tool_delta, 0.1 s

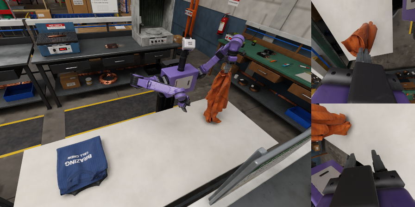R 306 799 849, 46 86 23, -47 46 -75, 50. L 568 526 985, 3 100 -7, 6 7 100, 3. Base. Camera 1909, 5 67 74, 100 -7 0

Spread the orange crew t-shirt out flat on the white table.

R502499506512501521500 L500500498501499495497
